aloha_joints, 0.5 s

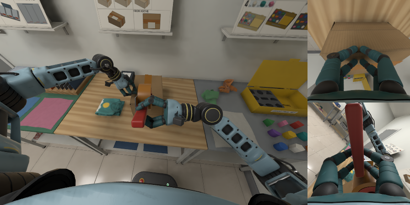R joints 22 37 -40 133 101 -41 -6, 316 70 347, -6 100 -2, 62 5 78, 15, tips 18 -17 130, 19 15 131, -19 17 131, -19 -14 130. L joints 94 53 -101 95 -77 60 44, 539 176 203, 17 -38 -91, 98 14 13, 4, tips 18 10 131, 19 -10 131, -19 -10 131, -19 10 131. Torso joints 767. Base. Head 6 52. Camera 126 8 641, 62 6 -78, 10 -99 0
[1.641, 0.928, -1.759, 1.659, -1.343, 1.047, 0.774, 0.03, 0.018, 0.010, 0.131, 0.019, -0.010, 0.131, -0.019, -0.010, 0.131, -0.019, 0.010, 0.131, 0.391, 0.647, -0.700, 2.322, 1.755, -0.720, -0.103, 0.14, 0.018, -0.017, 0.130, 0.019, 0.015, 0.131, -0.019, 0.017, 0.131, -0.019, -0.014, 0.130, 0.767, 0.000, 0.000, 0.000, 0.100, 0.900]

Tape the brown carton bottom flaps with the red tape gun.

[1.637, 0.920, -1.764, 1.651, -1.351, 1.044, 0.778, 0.04, 0.018, 0.010, 0.131, 0.019, -0.010, 0.131, -0.019, -0.014, 0.133, -0.019, 0.010, 0.132, 0.350, 0.647, -0.705, 2.310, 1.763, -0.719, -0.184, 0.00, 0.019, 0.008, 0.119, 0.018, -0.021, 0.108, -0.020, -0.023, 0.104, -0.020, 0.021, 0.107, 0.766, 0.000, 0.000, -0.001, 0.100, 0.900]
